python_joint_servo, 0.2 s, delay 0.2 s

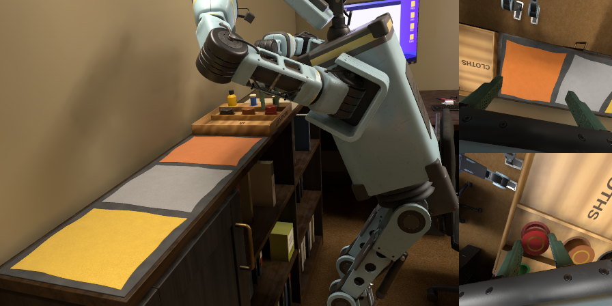R joints 123 46 -87 126 103 -94 136, 372 -173 56, -1 0 -100, 82 58 -1, 45. L joints 140 41 -75 104 122 -115 73, 384 197 259, 0 0 -100, 0 100 0, 110. Torso joints 450. Base. Camera -106 1345 429, 38 -86 -33, -92 -37 -10
right.servo_j([2.145, 0.801, -1.526, 2.207, 1.803, -1.642, 2.373])
right.gripper.move(0.045)
left.servo_j([2.451, 0.718, -1.317, 1.815, 2.132, -2.013, 1.275])
left.gripper.move(0.110)
torso.move(0.450)
base.move(0.000, 0.000, 0.000)

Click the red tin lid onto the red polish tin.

right.servo_j([2.126, 0.804, -1.537, 2.214, 1.778, -1.629, 2.374])
right.gripper.move(0.036)
left.servo_j([2.451, 0.717, -1.317, 1.814, 2.132, -2.013, 1.274])
